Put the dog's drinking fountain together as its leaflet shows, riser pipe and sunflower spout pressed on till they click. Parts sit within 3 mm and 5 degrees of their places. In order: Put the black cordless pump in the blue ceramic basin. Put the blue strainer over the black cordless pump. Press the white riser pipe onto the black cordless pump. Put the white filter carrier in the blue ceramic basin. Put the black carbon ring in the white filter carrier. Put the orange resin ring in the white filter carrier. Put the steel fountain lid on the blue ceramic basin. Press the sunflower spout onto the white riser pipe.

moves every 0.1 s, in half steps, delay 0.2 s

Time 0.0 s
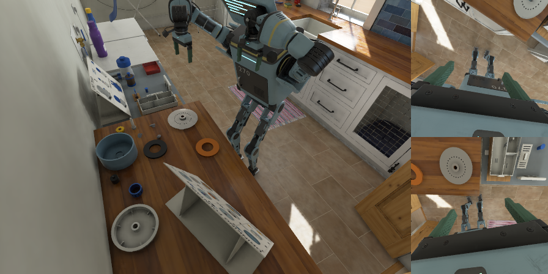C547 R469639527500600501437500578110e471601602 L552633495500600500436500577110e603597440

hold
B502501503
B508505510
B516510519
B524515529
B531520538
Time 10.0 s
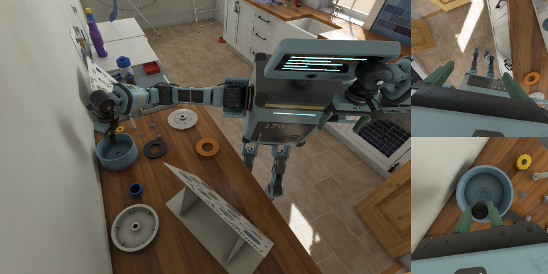C547 R389680417480598505524500597034e450654466 L616633383500600500400500509110e691597381

R496584503
R500564500
R502544500
R502522500
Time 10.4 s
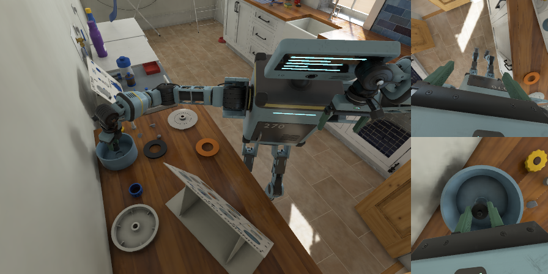C547 R387699420480598506524499597034e452657471 L616633383500600500400500509110e691597381

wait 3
R500500500
hold
hold
R500502500
R502506500500500498500
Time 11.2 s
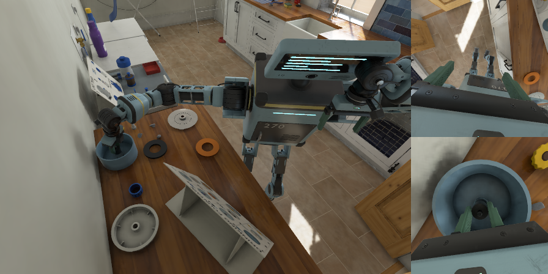C547 R387703420480598505524500597034e452658472 L616633383500600500400500509110e691597381

R502508500
R502510500
R500500500
hold
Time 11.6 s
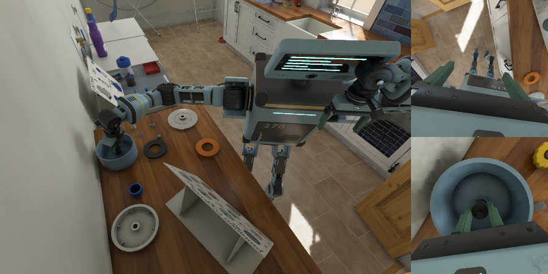C547 R387705420480598505524500597034e452658472 L616633383500600500400500509110e691597381

hold
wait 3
R500498500
R500496502
R502496502
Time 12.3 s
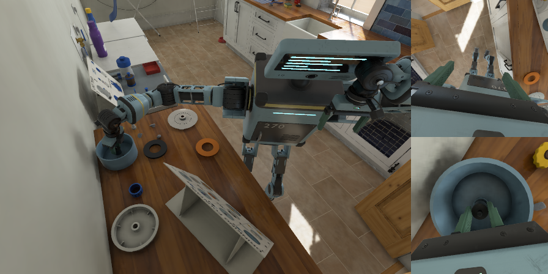C547 R387704420480598505524500597034e452658472 L616633383500600500400500509110e691597381

hold
R500502500
R500508500
R500510500
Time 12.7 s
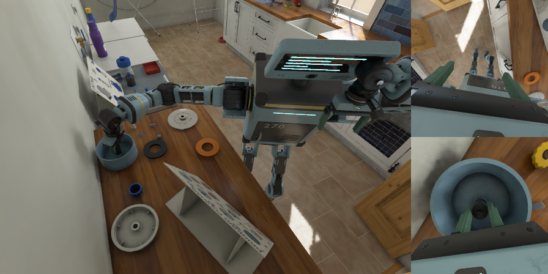C547 R388704420480598505524500597034e452658473 L616633383500600500400500509110e691597381

R500510500
R500512500
R500512500
R500510500
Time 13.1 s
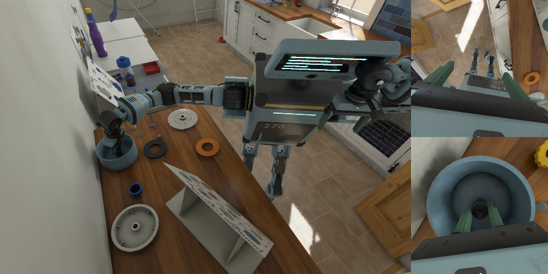C547 R388706420480598505524500597034e452658473 L616633383500600500400500509110e691597381

R500510498
R500512498
R500512500
R502510500
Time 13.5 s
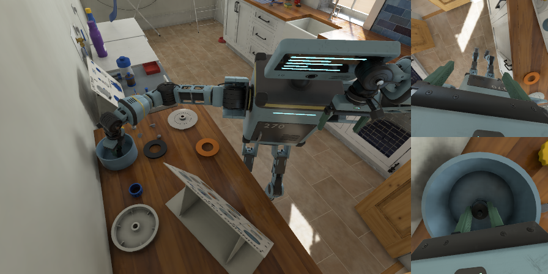C547 R387709420480598505524500597034e452658473 L616633383500600500400500509110e691597381

hold
R500506500
hold
R500500500
hold
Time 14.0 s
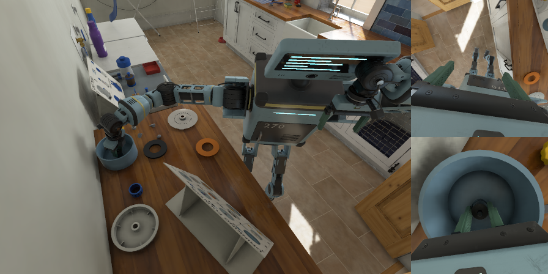C547 R387710420480598505524500597034e452658473 L616633383500600500400500509110e690597381

hold
hold
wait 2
R502500500500500500518 L509500489
R500498500 L517500479
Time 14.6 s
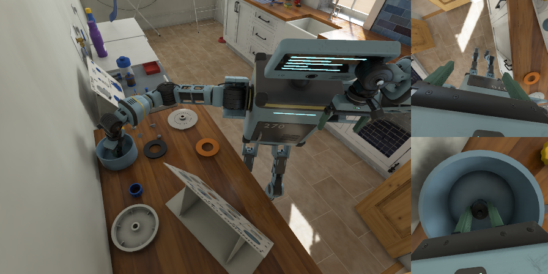C547 R387710420480598505524500597034e452658473 L616633383500600500400500509110e691597381

R500480500 L523500475
R500456500 L522500473
R502432500 L522500473
R502416498 L521500475
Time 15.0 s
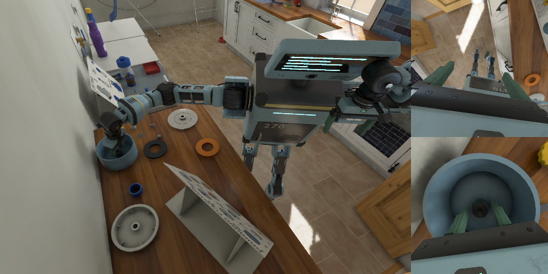C547 R387707420480598505524500597052e452657473 L620633378500600500400500509110e693599380

R510416484499504496500e492486475 L519500477
R522426469497510492533e489486465 L517500479
R538450442497512492500e490484461 L510500486
R550476424499510492500
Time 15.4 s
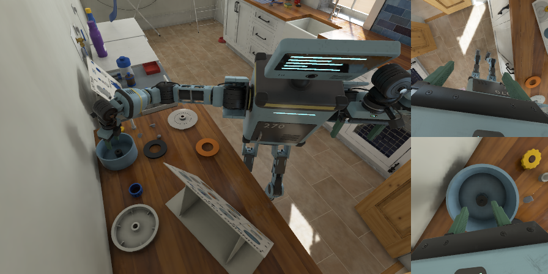C547 R389689418482598504526501596053e451655470 L624633373500600500400500509110e697602380

R555490416499510492500
R557500415497512490500
R557512415497512490500
R553526418497510492500
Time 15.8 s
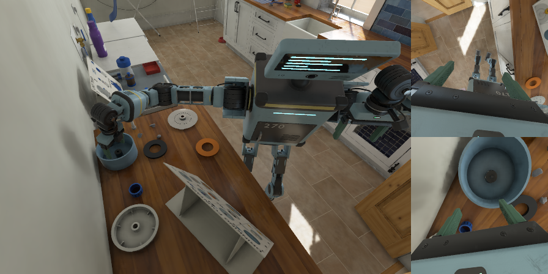C547 R400684401488599504535500594085e449650462 L625633372500600500400500509110e697602380

R552540422495510493500
R548550427495510491500
R545552431497510490500
R540548438497508492500
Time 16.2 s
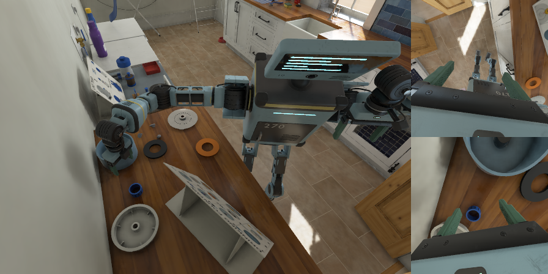C547 R412691383495600502543501590085e448647452 L625633372500600500400500509110e697602380

R531538451497506494500
R522526467497506496500
R512512484
R503504495
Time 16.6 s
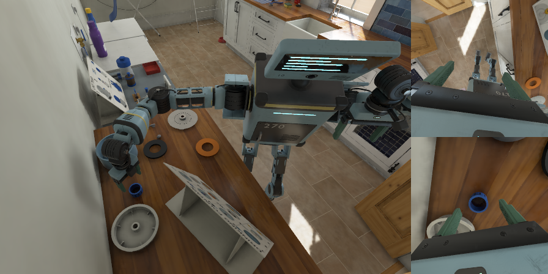C547 R420701371500600501548500588085e448645443 L625633372500600500400500509110e697602380

R500500500
hold
hold
R500516500
R500534500
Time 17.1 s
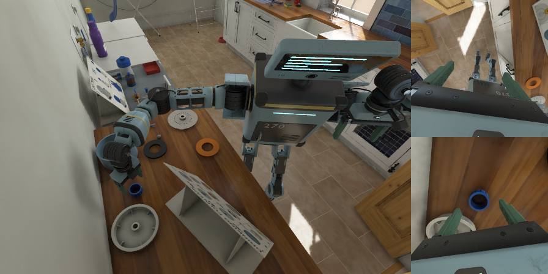C547 R421702370500600500549500587085e449645442 L625633372500600500400500509110e697602380

R498544500
R498544500
R500540500
R500534500
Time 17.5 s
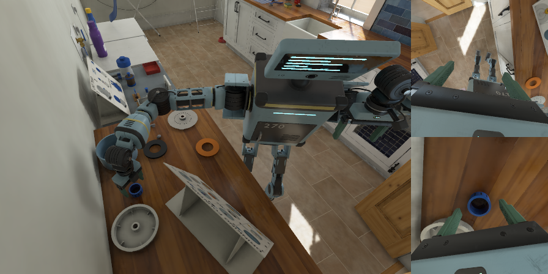C547 R421709370500600500549500587085e449646442 L625633372500600500400500509110e697602380

R500520500
hold
hold
R500498500500500500460
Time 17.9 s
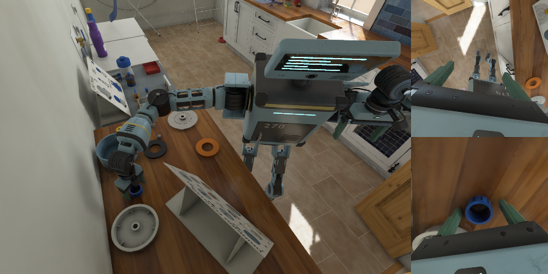C547 R421715370500600500549500587085e449647441 L625633372500600500400500509110e697602380

R498500500500500500460
R498500500500500500460
R500500500500500500460
R500500500500500500460
R500500500500500500490
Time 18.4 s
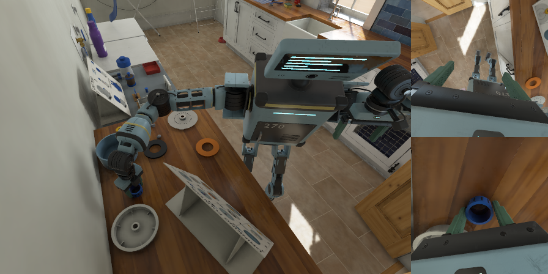C547 R420715370500600500549500587055e449647441 L625633372500600500400500509110e697602380

R500500500500500500490
R500500500500500500490
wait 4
R500478500
R498452502
R492432513
R484422529
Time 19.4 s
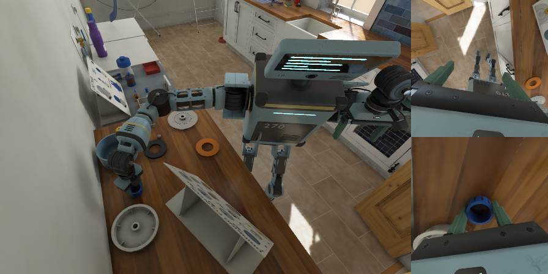C547 R420713370500600500549500587054e449647441 L625633372500600500400500509110e697602380

R471426549
R459434564
R452440573
R450444576
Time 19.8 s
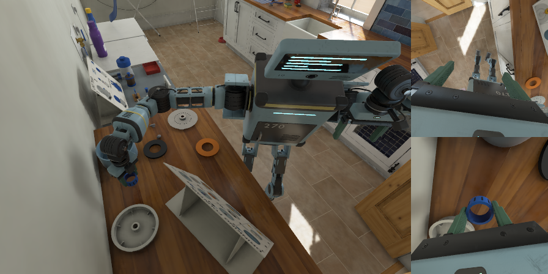C547 R417697376500600500549500587054e448646447 L625633372500600500400500509110e697602380

R448452578
R447464582e502512530
R444482587e502518528 Le497504496
R442496589 Le500496502
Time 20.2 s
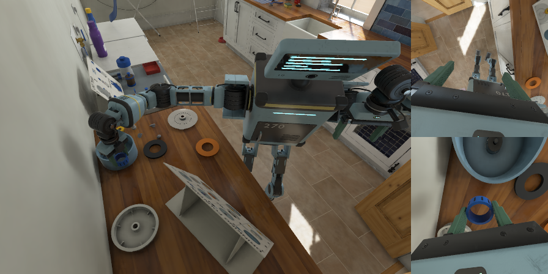C547 R406685393501600500549500587054e448647455 L625633372500600500400500509110e697602380

R442504587
R445520583
R463552556500500502500e505518522
R482584527e507526523
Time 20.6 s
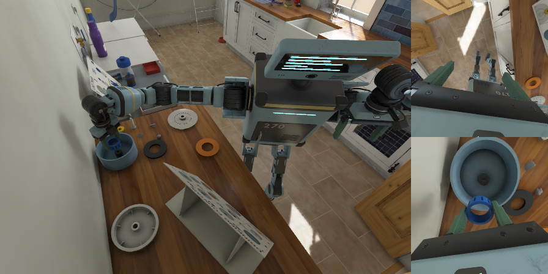C547 R393682412501600500549500587054e449649461 L625633372500600500400500509110e697602380

R493596507
R498590498
R500572500
R500548500
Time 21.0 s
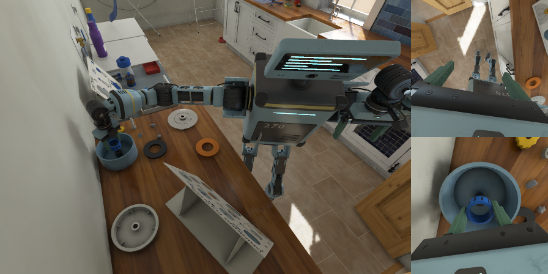C547 R388698420500600500549500587054e450653465 L625632372500600500400500509110e698602381

R500524500
hold
hold
hold
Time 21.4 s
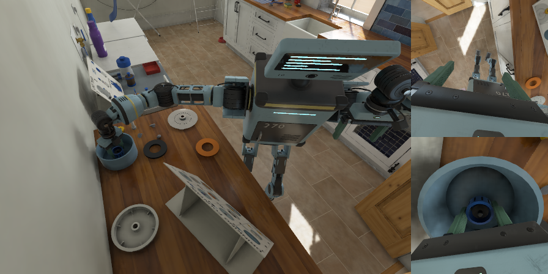C547 R388710420500600500549500587054e450654466 L625633372500600500400500509110e698602380

hold
R502502500
R502506500500500498500
R502510500
R502510500500500498500
R500510500
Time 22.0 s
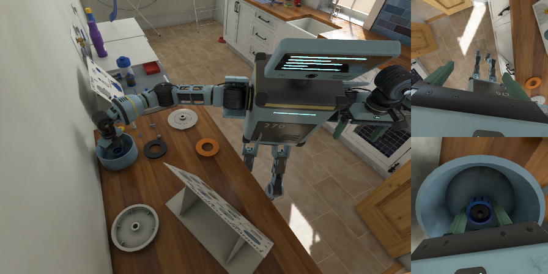C547 R388710420501600500549500587054e450654466 L625633372500600500400500509110e698602380

R500510500
R500510500
R500508500
R498502500500500500500
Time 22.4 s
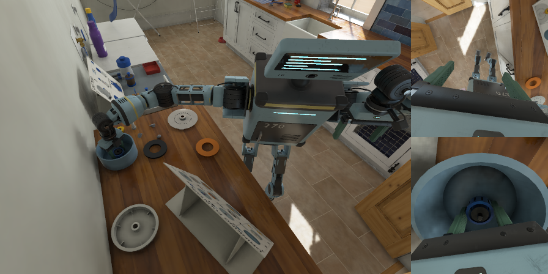C547 R388713420501600500549499587054e450654466 L625633372500600500400500509110e698602380

R500502500
hold
hold
hold
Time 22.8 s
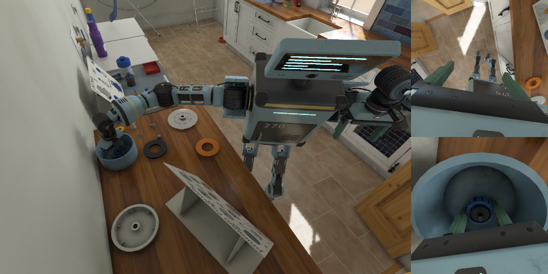C547 R388713420501600500549500587054e450654466 L625633372500600500400500509110e698602380

hold
R500502500500500500518
R500498500
R500480502
R500456502
R500432500
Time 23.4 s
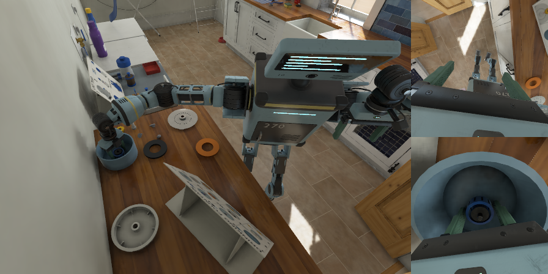C547 R388713420501600500549499587062e450654466 L625633372500600500400500509110e698602380

R500416502500498500500
R501412510500494500500
R503420524500488500500
R506452556500484502500e508514529
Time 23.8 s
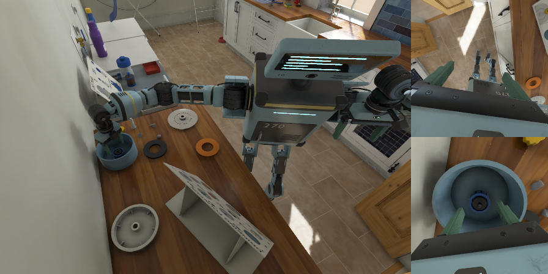C547 R388699420501600500548500588072e450652466 L625633372500600500400500509110e698602380

R510488587502482502483e517520562 Le500500500
R512504601502482500500e525504577
R512504601500482500500e530488583
R514504599500484500500e534480580
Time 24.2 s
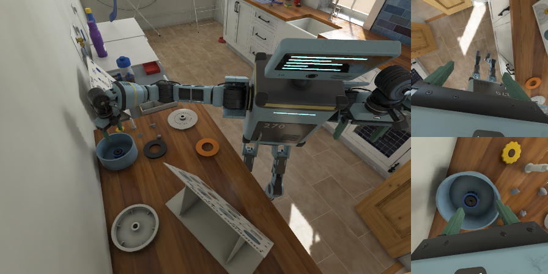C547 R390688432500600500538500592070e452654473 L625633372500600500400500509110e698602380

R514504597500484500500e537470576
R513502591500484500500e538464567
R512502587500484500500e532474554
R510502569500488500500
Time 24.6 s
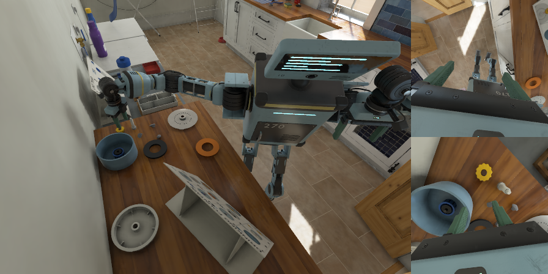C547 R393688454500600500526500597055e459649491 L625633372500600500400500509110e698602380

R505502548500492500500
R503504524
R501502508
hold
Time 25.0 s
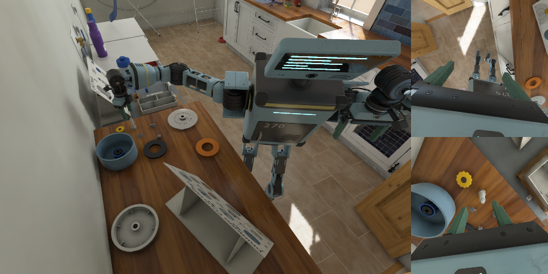C547 R395689470500600500516500599055e465646500 L625633372500600500400500509110e698602380

hold
hold
R500518500
R500536500
R500546502
